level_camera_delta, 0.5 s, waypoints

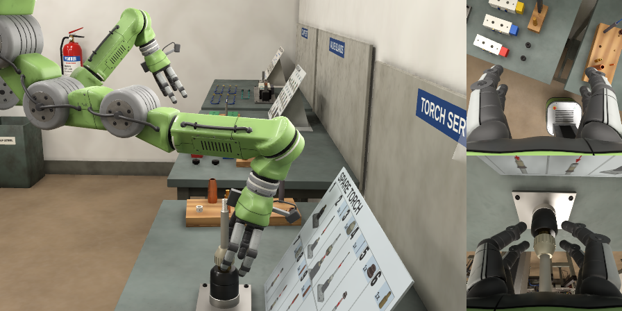R 5 477 983, -33 95 -1, 2 0 -100, 55, tips 18 -35 147, 18 35 147, -18 35 147, -18 -35 146. L -189 268 1747, 44 89 14, 30 0 -95, 126, tips 18 74 147, 18 -74 147, -18 -74 147, -18 74 147. Base. Camera 1363, 0 26 97, 100 -1 0

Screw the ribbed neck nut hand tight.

R501500500500500500492t500504500i500496500m500484498r500516498 L500500500500500500500i500500500r500500500 B500500500
